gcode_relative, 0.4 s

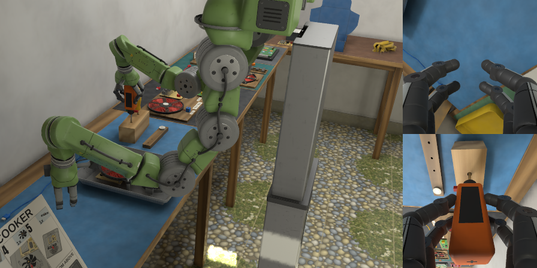R 611 -359 184, 4 -34 -94, 99 12 0, 35, tips 19 -24 145, 18 26 146, -18 26 146, -18 -25 145. L 476 308 160, 20 -21 -96, -61 74 -29, 30, tips 19 23 147, 18 -23 147, -18 -23 146, -18 23 147. Base. Camera -193 1188 925, 27 -85 -46, -94 -33 6

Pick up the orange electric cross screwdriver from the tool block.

T1 G91 G1 X-0.1 Y0.1 Z50.3 A0.0 B0.0 C0.0 S19.5
T2 G91 G1 X0.0 Y0.0 Z0.0 A0.0 B0.0 C0.0 S29.6
